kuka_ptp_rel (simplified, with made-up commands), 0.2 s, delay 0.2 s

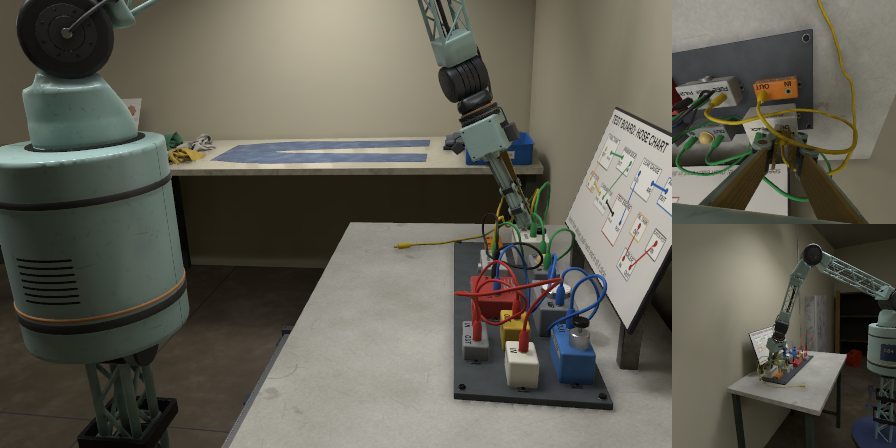R joints 57 59 101 -80 19 126, 422 -793 88, -12 -41 -91, 96 -28 0, 12. Torso joints 348. Base. Camera -886 -612 501, 93 18 -31, 17 -98 -5

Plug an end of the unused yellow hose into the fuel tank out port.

PTP_REL {A1 0.01, A2 -0.05, A3 0.03, A4 0.03, A5 -0.01, A6 -0.03}
GRIP(25.1)
